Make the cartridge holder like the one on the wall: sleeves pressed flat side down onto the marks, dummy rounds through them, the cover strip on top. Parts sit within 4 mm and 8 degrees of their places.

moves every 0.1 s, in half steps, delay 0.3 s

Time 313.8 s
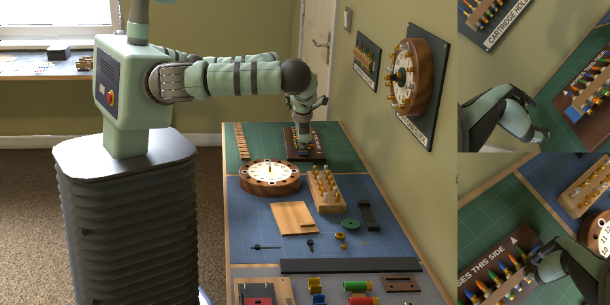C524 R565672647500568574505573432000t513532604i517543605m503542605e544591569 L567661708512599500401512503029t512490604i513432605m505464562e466626723

L521520439
L512516458
L503512480
L497510495
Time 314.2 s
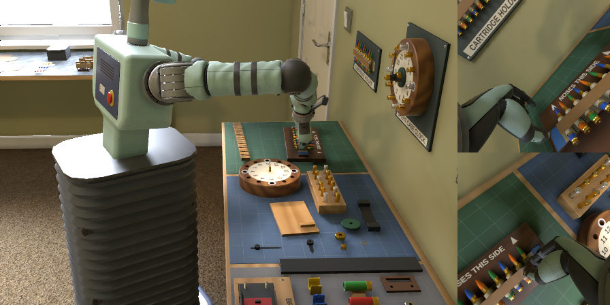C524 R565672647500568574505574432000t513532604i517543605m503542605e544591569 L573667694512599499401512503029t512490604i513432605m505464562e471627714

L496510501
L498508501
Rt499505499i500498499 L496504499
L496502499
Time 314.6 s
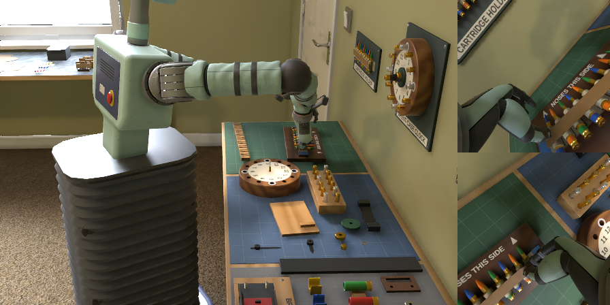C524 R565672647500568574505574432000t513532604i517543605m503542605e544591569 L574670690512599500401512503029t512490604i513432605m505464562e474628709

hold
hold
Lt501501500
hold
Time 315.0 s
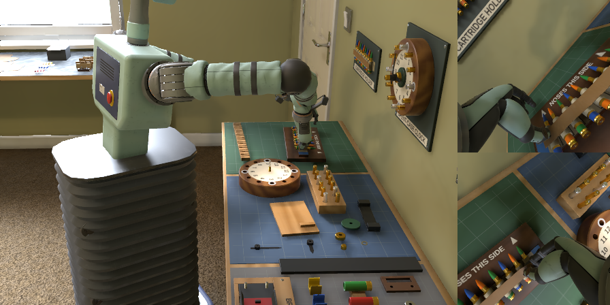C524 R565672647500568574505574432000t513533604i517543605m503543605e544591569 L574671690512599500401512503029t512489604i513432605m505464562e474628709

R498496499t500503499
R498496499498502499500t500501500i500499500m500499500
R498496501t500499500i500501500m500501500 Lt502502501
R499494504t500499500i500501500m500502500
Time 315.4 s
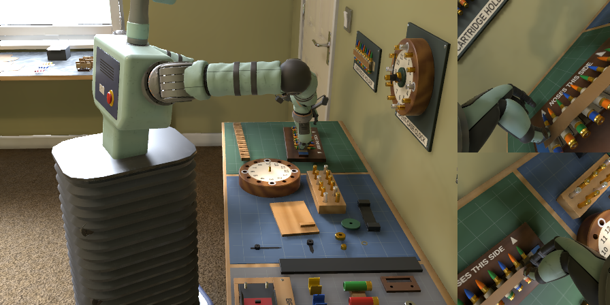C524 R565672647500568574505574432000t512533604i517544605m503543605e544591569 L574671690512599500401512503029t512489604i513432605m505464562e474628709

R499492504t500498500i500502500m500502500
R497492503t500497500i500503500m500503500
R497492503t500494500i500507500m500507500
R497494495t500496500i500507500m500508500
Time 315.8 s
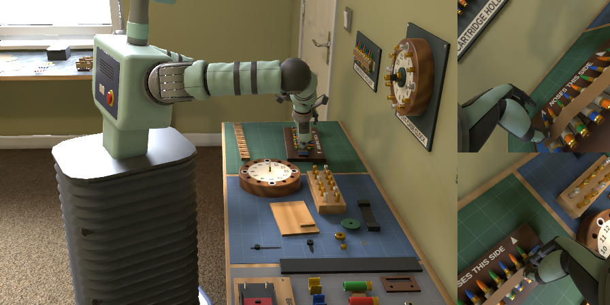C524 R565671648501568573504573432001t512531605i518545605m503544605e544590570 L574671690512599500401512503029t512489605i513432605m505464562e474628709

R498496485
R497498481
R497502481m501501500 Lt502503500
R497504481
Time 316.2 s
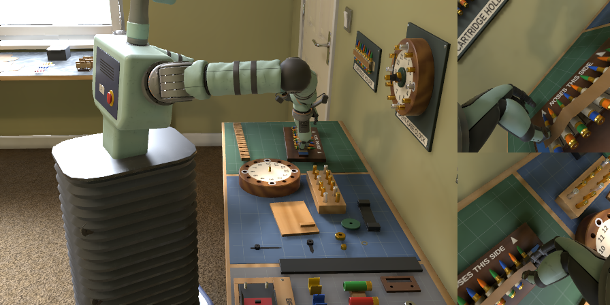C524 R565670647501568573504573432012t512527605i518551605m503551605e544590569 L574671690512599500401512503029t513489605i513432605m505464562e474628709

R497502481
R498492485
R497480487
R497466487 Lt502503500
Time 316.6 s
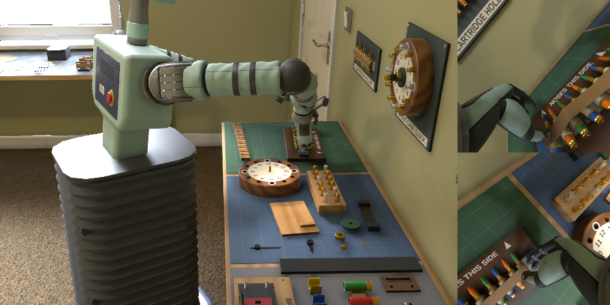C524 R565671643501568573504573432014t512526605i518553605m504553606e544590566 L574671690512599500401512503029t513490605i513432605m505464562e474628709

R497452487498500499500
R498442491488500499500 L496492501
R502434492473500499500 L495484496
R510424480459498499500 L495480480t499500500
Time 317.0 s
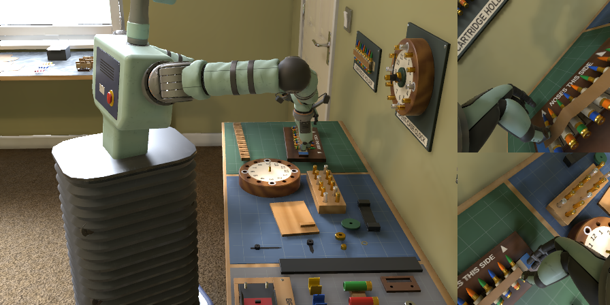C524 R565666639501568573504573432014t512526605i518553605m504553606e543587562 L574671690512599500401512503029t513490605i513432605m505464562e474628709

R519418462451498499500e488430551 L495482457t499498500
R526430441447500498500e487440546 L496486431
R533450424445500495500e488456542 L496490416
R539468417447500496500 L496492424
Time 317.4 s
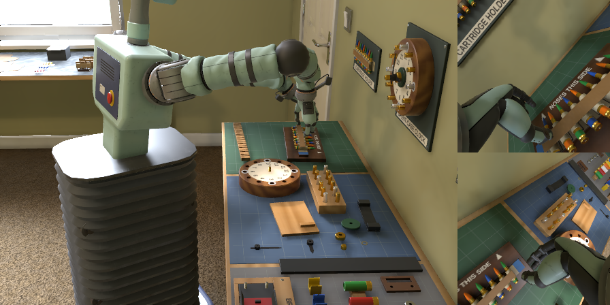C524 R567652634501583555505555417014t512526605i518553605m504553606e541577565 L574669687512599500401512503031t514492605i513432605m505464562e474628709

R540478420449500497500 L496494445
R532484436457500497500 L497494472
R521488454468500497500 L495496495
R509490474482500497500
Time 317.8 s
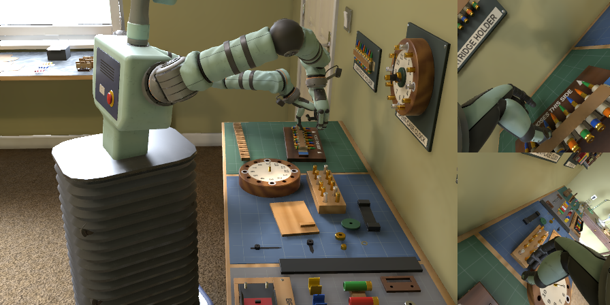C524 R575643616503598519506519402014t512526605i518553605m504553606e538566572 L574667671512599500401512503030t513490605i513432605m505464562e476629702

R500494492 L496496501
hold
hold
hold
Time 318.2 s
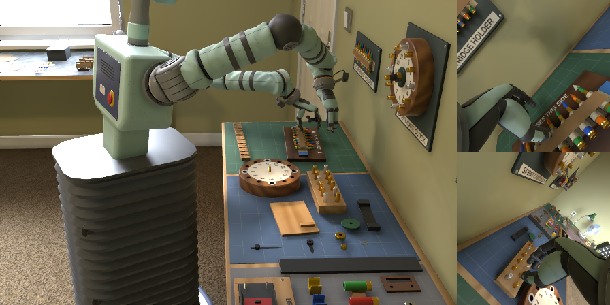C524 R579642607504600501506500400014t512526605i518553605m504553606e537563577 L573667669512599500401512503030t513490605i513432605m505464562e477629700

hold
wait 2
L493496502
hold
hold
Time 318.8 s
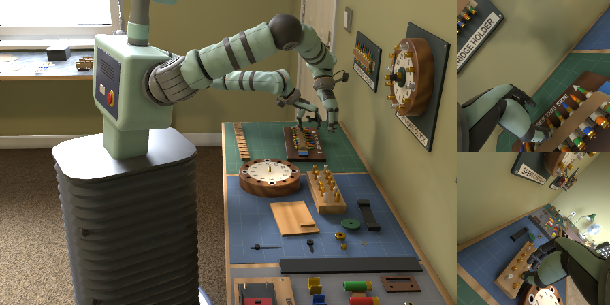C524 R579642607504600500506500400014t512526605i518553605m504553606e537563577 L574667669512599500401512503030t513490605i513432605m505464562e477629700

hold
L493508502
L493518502
L493516502
L496508501
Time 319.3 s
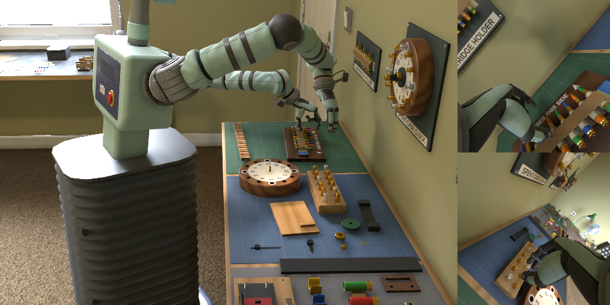C524 R579642607504600500506500400014t512526605i518553605m504553606e537563577 L573667669512599500401512503030t513490605i513432605m505464562e477629701

L498504501
hold
L496500499t499500500
Lt499500500
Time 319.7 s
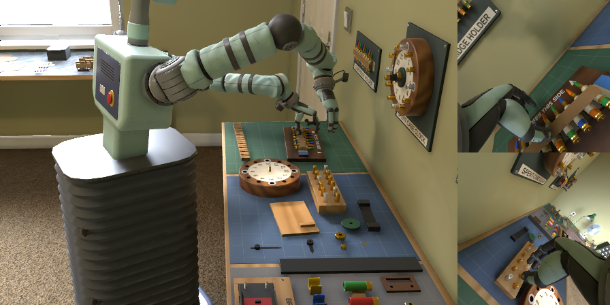C524 R579642607504600500506500400014t512526605i518553605m504553606e537563577 L573671669512599500401512503030t513490605i513432605m505464562e476631701

hold
L496500499
L497500497
hold
hold
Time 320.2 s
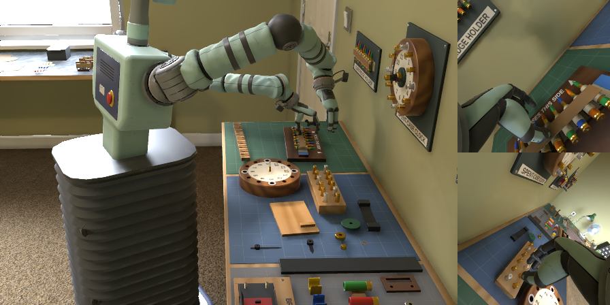C524 R579642607504600500506500400014t512526605i518553605m504553606e537563577 L572671669512599500401512503029t513490605i513432605m505464562e476631700

hold
hold
Lt502501500
L498500501
L498502501
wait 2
R482498499t500495500i500505500m500505500 L498494501
R465498499t500489500i500511500m500510500 L498480501
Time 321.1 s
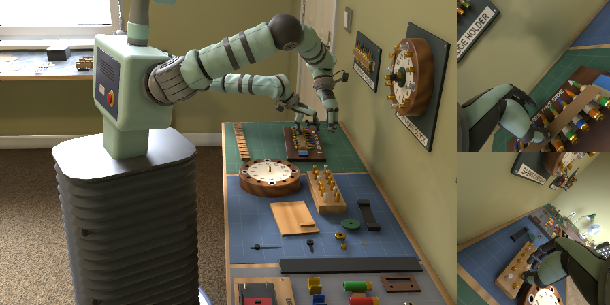C524 R579642607504600500506500400014t512526605i518553605m504553606e537563577 L573671669512599500401512503030t512490604i513432605m505464562e476631700

R457496499t500485500i500515500m500515500 L496454499t501500500
R455496498 L491430502t500499500
R457496499 L482412514e501468527
R459496499 L472406528t499500500e495468540
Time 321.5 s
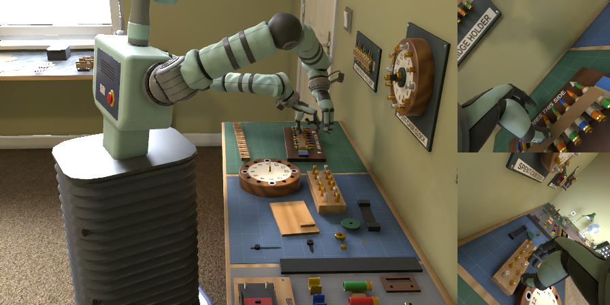C524 R575642607504600500506500400027t512520605i518559606m504559606e537563576 L573669669512599500401512503030t513490604i513432605m505464562e476631700

R459496499 L454420548e480484557
R461498500 L440444562e465500569
R475496499 L440466562
R490496499 L448486552
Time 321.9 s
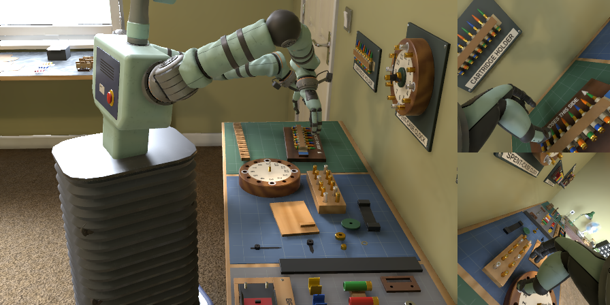C524 R566642606504600500506500400045t512511605i518568605m504569606e536560573 L568650673513599500401513503029t513490604i513432605m505464562e476625707

L469494529
hold
L496498499
hold
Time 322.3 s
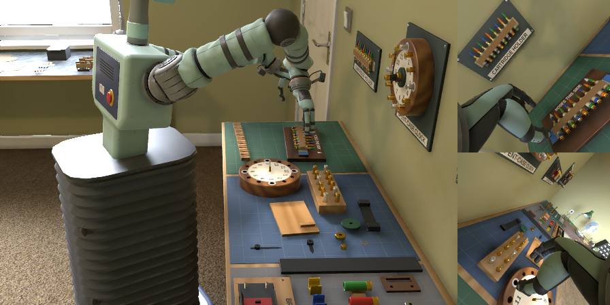C524 R562642607504600500506500400046t512511605i518568605m504569606e535560572 L557644686513599499401513503030t513490604i513432605m505464562e467626722

hold
hold
hold
hold
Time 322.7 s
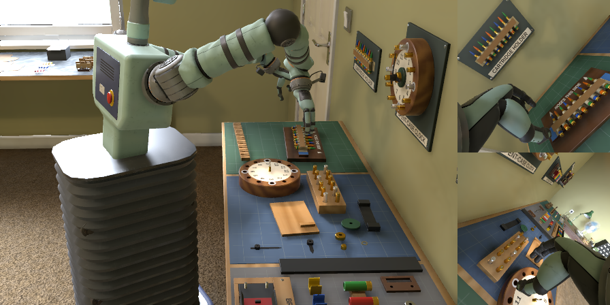C524 R562642606504600500506500400046t512511605i518568605m504569606e535560572 L557645686512599500401512503030t513490604i513432605m505464562e467626722

hold
hold
hold
hold
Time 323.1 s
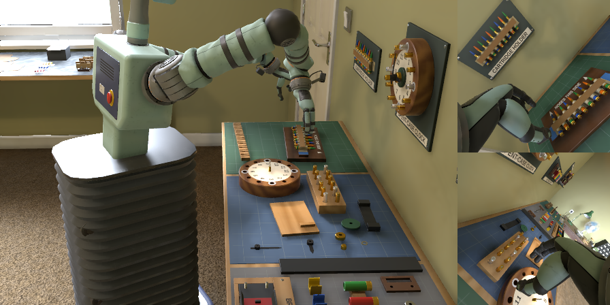C524 R562642606504600500506500400046t512511605i518568605m504569606e535560572 L557645686512599500401512503030t513490604i513432605m505464562e467626722

hold
hold
hold
hold
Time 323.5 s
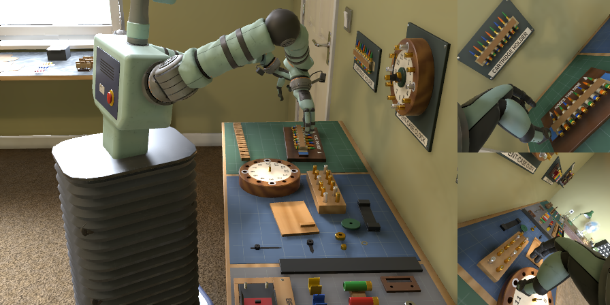C524 R562642606504600500506500400046t512511605i518568605m504569606e535560572 L557645686512599500401512503030t513490604i513432605m505464562e467626722

done
